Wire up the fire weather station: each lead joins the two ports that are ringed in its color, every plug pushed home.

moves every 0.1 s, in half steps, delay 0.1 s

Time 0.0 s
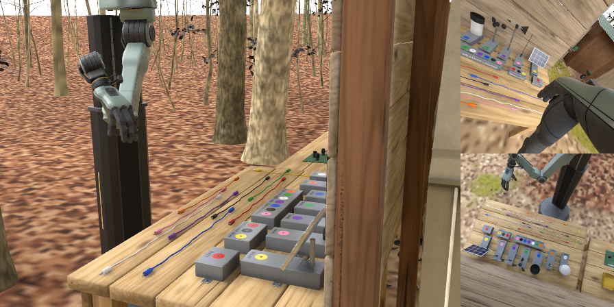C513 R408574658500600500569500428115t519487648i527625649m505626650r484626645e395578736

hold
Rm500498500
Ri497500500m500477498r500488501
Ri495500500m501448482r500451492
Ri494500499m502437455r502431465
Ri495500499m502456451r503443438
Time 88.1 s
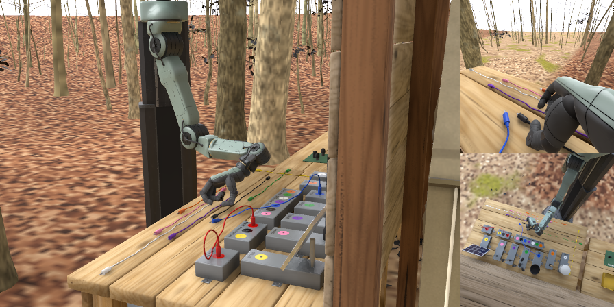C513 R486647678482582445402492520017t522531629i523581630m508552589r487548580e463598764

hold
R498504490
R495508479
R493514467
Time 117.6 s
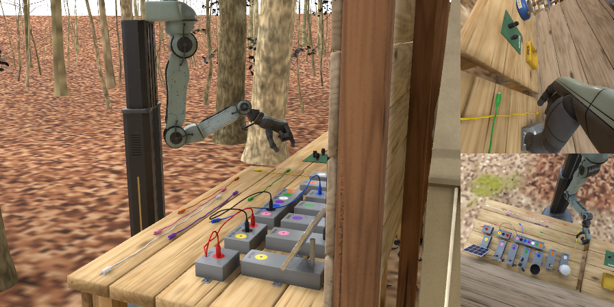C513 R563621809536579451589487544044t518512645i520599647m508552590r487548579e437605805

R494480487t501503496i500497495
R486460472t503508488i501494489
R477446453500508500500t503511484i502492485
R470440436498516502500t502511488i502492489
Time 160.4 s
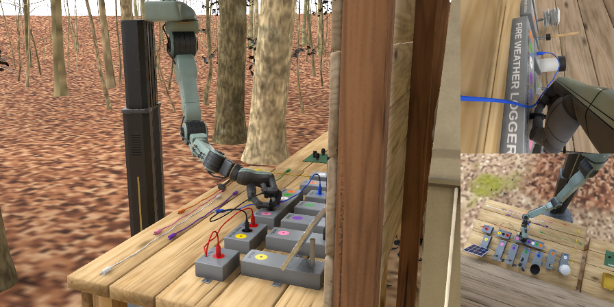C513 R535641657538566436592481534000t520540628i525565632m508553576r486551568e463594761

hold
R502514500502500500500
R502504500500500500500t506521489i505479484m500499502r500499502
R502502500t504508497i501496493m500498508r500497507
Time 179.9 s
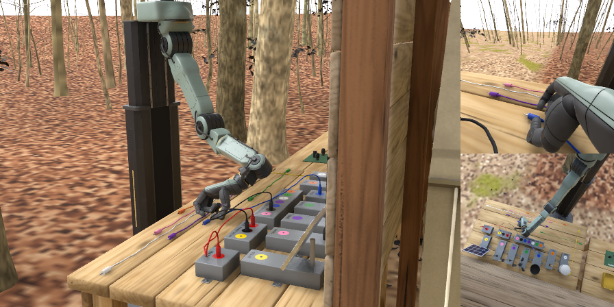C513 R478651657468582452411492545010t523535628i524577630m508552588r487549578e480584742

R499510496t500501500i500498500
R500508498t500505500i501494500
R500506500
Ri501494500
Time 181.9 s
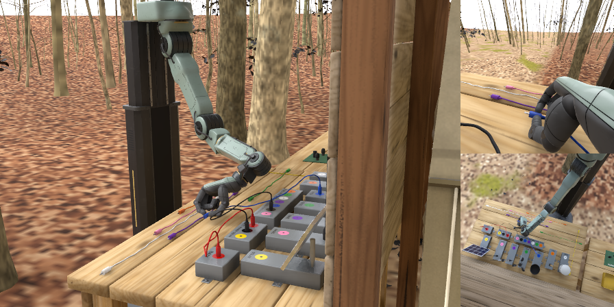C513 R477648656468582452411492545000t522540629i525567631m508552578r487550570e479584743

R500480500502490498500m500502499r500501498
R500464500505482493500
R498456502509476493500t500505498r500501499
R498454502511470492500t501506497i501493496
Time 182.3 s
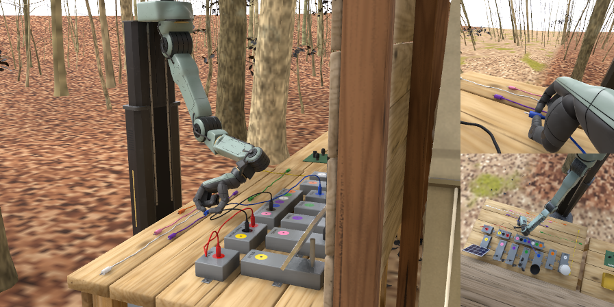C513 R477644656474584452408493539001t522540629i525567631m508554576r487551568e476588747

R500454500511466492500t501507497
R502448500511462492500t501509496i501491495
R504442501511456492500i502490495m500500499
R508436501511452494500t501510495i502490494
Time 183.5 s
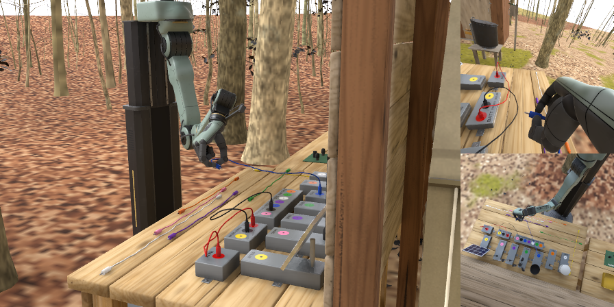C513 R487603658524594474424501435001t522541629i524567631m508554575r487551567e462598760

R537436506494442513500
R544438507490444514500
R550444508488446516500
R556452509487446518500
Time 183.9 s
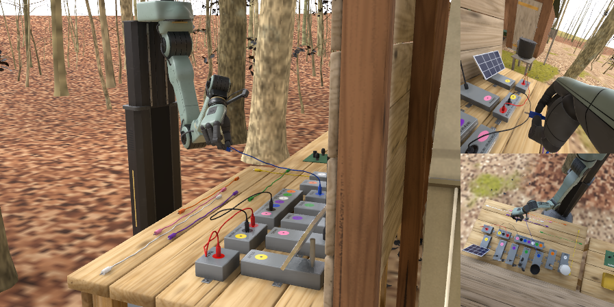C513 R496588659524595480460491409001t522541629i524567631m508554575r487551567e463597757

R565462512485446521500
R571478513483448521500
R573500515479450521500
R571522515477452524500
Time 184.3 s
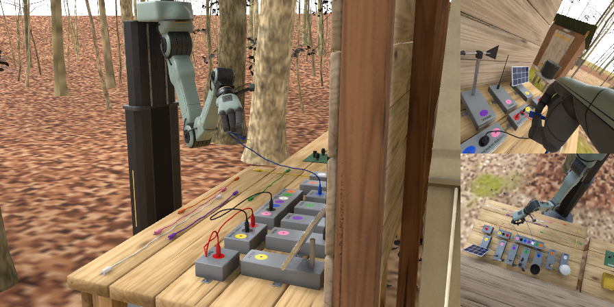C513 R510580662516596478501477403001t522541629i524567631m508554575r487551567e467595755

R565540514476454526500
R557552513474456526500
R549562513472458529500
R542568512472460531500
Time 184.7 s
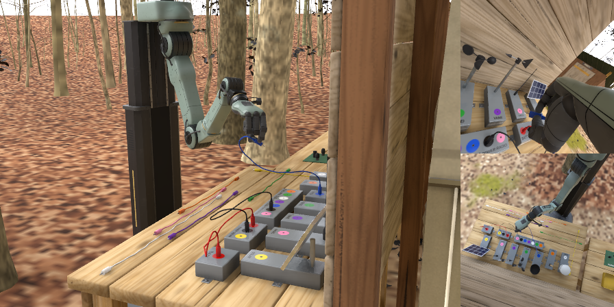C513 R524587664507593465541465415001t522541629i524567631m508554575r487551567e466598763

R536574513470462531500
R532576511468462531500
R528578510469464533500
R526580508469466535500
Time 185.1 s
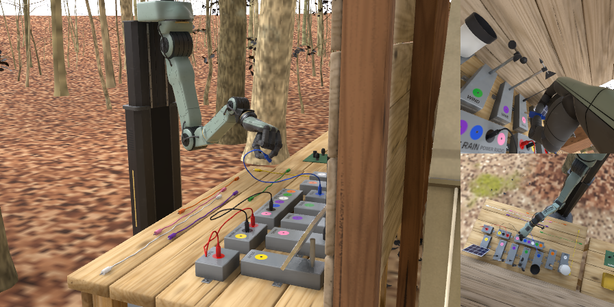C513 R532602665497584446572464440001t522541629i524567631m508554575r487551567e462602772

R522582509469466537500
R518582509470466539500
R513580506470468539500
R509578505473470537500
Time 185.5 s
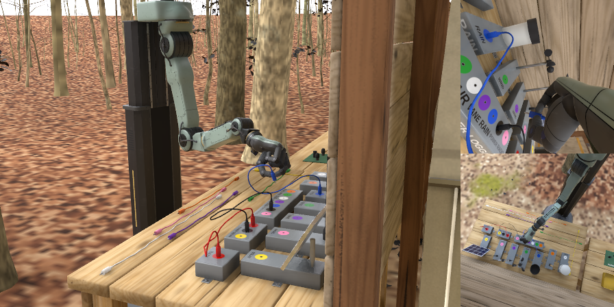C513 R537616666492570429590475465001t522541629i524567631m508554575r487551567e458604778

R505570505478476530500
R503554504485484521500
R500530502491492509500t500508497i502491495
R500508502t500505498i501494497
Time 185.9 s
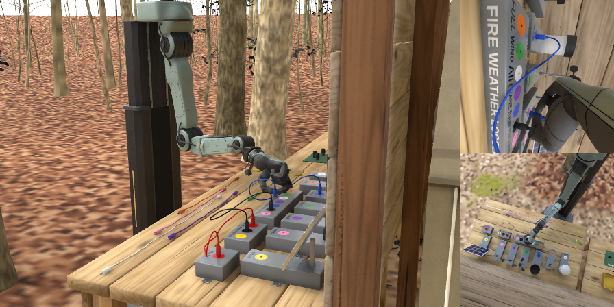C513 R539632666492552415599497488001t522541629i524567631m508554575r487551567e457604781

Rt500504498i501495497
R500498500502500500500
hold
hold
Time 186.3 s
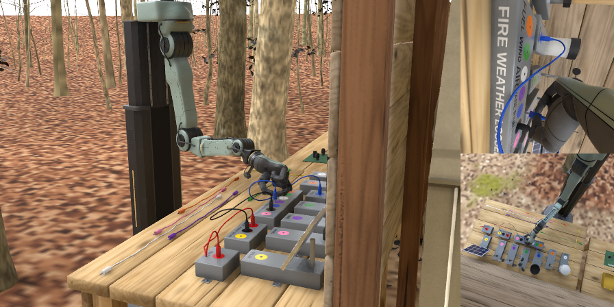C513 R539633666492551414599497490001t522540629i525567631m508554575r487551567e456604781

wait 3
R500498498
hold
hold
R500508502500500502500
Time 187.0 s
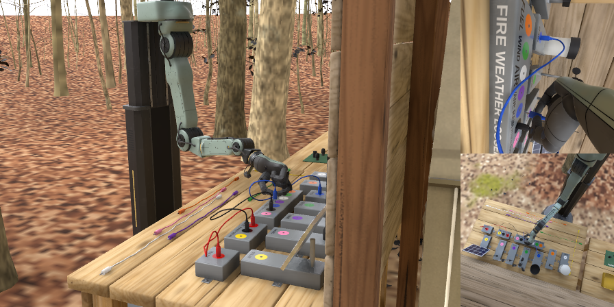C513 R539633666492551414599497490001t522540629i525567631m508554575r487551567e457604781

R503514504501498504500
R502512502
R500510500
R498510500
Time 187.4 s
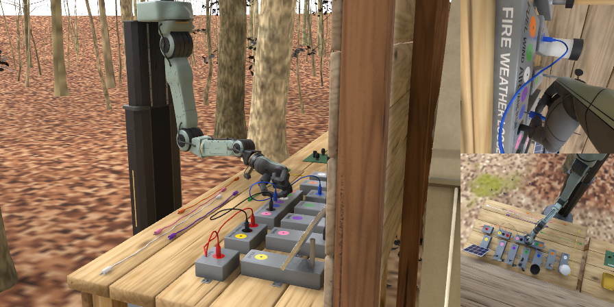C513 R539635666492551415600499490001t522540629i525567631m508554575r487551567e457604781

R498510502
R500506500
hold
R500502500
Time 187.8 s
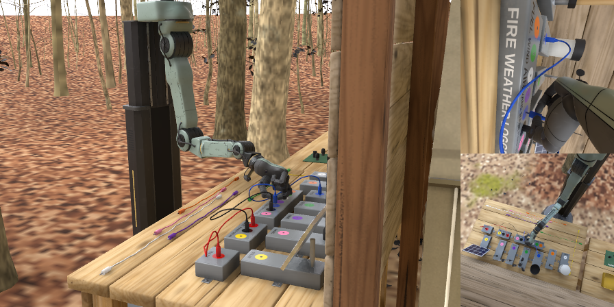C513 R539637667492551415600499490001t522540629i525567631m508554575r487551567e457604781

hold
hold
hold
hold
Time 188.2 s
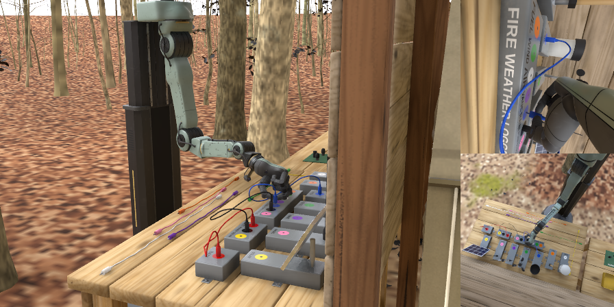C513 R539637667492551415600499490001t522540629i525567631m508554575r487551567e457604781

R500502498510502488500t500506498i501494496m500500501r500500501
R498504498523502478500t501510496i502490494m500500502
R498504498526500474500t502514493i503486491
R497506496524500474500t503517491i504483489
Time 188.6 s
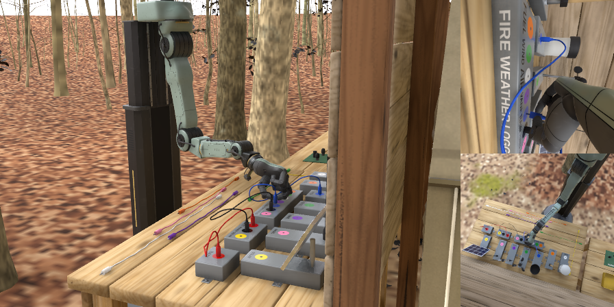C513 R539637667496558419599492489001t521540629i524567631m508554576r487551568e456604780

R500508498516502483500t504520490i504481487m500500499
R502508500t505522488i505479485
R502512502t505524487i505477483r500500499
R502516502t506525486i506476482
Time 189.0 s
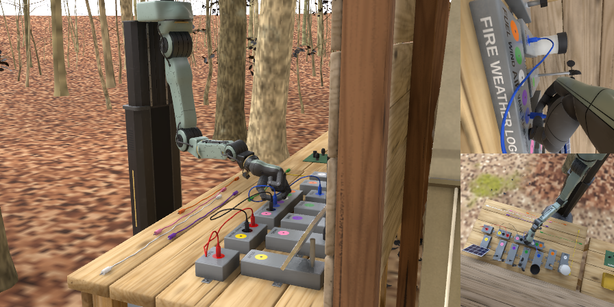C513 R538638666503567426597481487000t520541628i524567631m508554576r487552568e456604779

R502520502
R502524502
R502528502
R502528500
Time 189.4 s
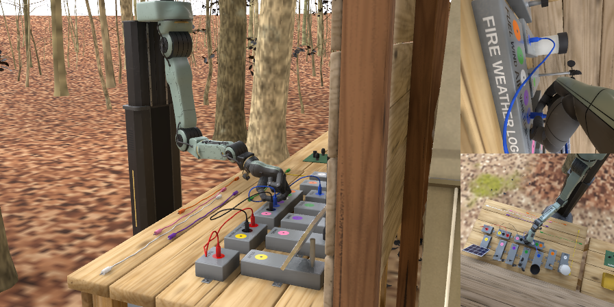C513 R538640667504567426597480487000t520541628i524567632m508554576r487551567e456604779

hold
hold
R500512502
R498504502500500500500t506518491i504483488m500500503r500499503
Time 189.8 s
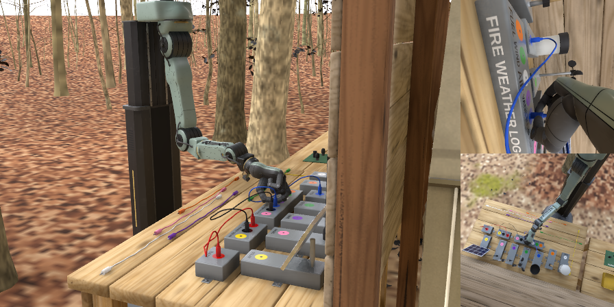C513 R539640667504567425597480487000t519541628i524567632m508554576r487551567e456604779

R498502502t504504498i501498495m500498508r500499506
R499500504500500500500t503502500i500502498m500500509r500497511
R500494512506500499500t503498501i499506499m500500509
R503484522514500498500t502493501i499509500m500500506r500499507
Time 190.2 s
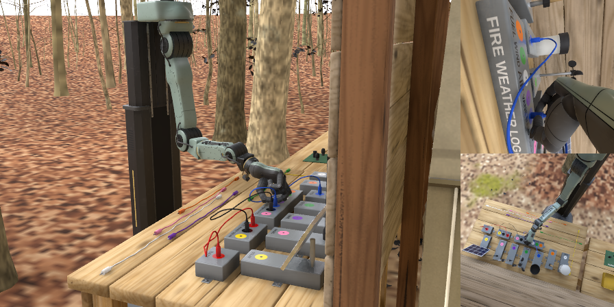C513 R538640667504567426597480487000t521542628i524569630m508552583r487549574e455604780

R503472534520500499500t501489502i499511500m500500503r500500503
R503462548522500499500t500489501i499510500m500500501r500500501
R506454562518500499500t500490501i499509500
R506446568514502498500t499490501i499509501
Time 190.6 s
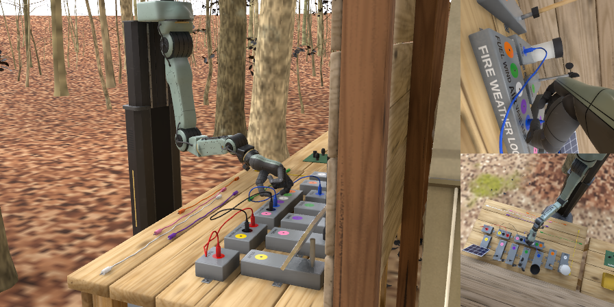C513 R539635675505576435597481485016t523531630i523581630m508553589r487548580e455605781

R501432546506516489500t497490506i498510507
R495416519501530478500t496490511i497510512
R484408500500540472500t498492513i498509514
R474406492499544468500t499495509i499505508
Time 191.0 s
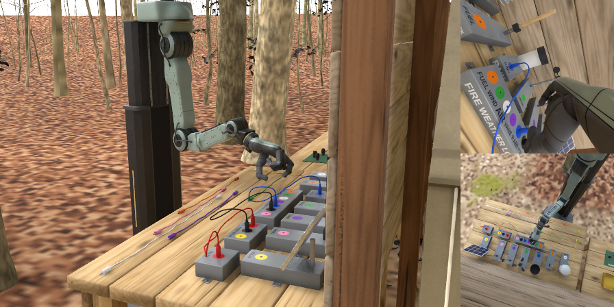C513 R539620685505579439592473473036t520518637i520595638m508553589r487548580e452605786

R465406485497546466500t498498504
R455410481497548466500t499500501
R445418474497550468500
R438426467497550468500t502500499
